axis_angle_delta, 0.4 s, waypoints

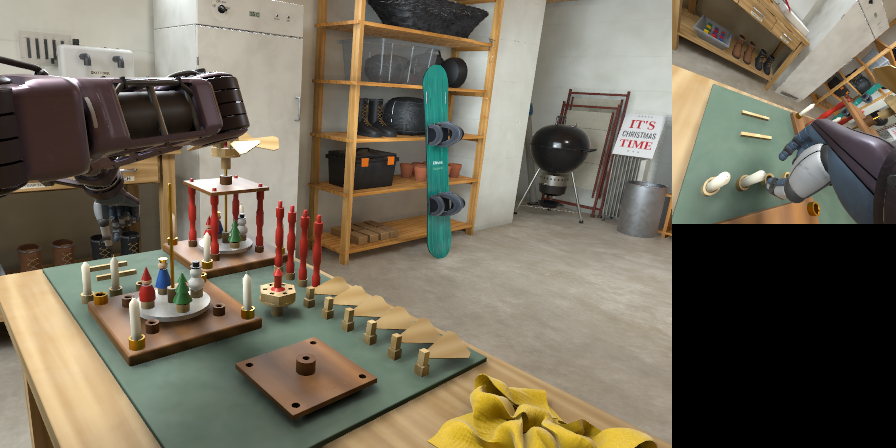R 496 102 124, 1 -2 -100, 92 39 0, 15, tips 12 20 104, 13 58 106, 5 37 62, -8 34 55, -18 33 50. Base. Camera -209 -584 422, 91 32 -26, 34 -94 6

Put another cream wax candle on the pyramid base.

position: -0.1 0.2 -2.2; rotation: 0.40 -0.03 -0.92 1.0; thumb: 0.0 0.0 0.0; index: 0.0 0.0 -0.1; middle: 0.0 0.0 0.0; ring: 0.0 0.1 -0.1; little: 0.0 0.0 0.0
base: 0.0 0.0 0.0
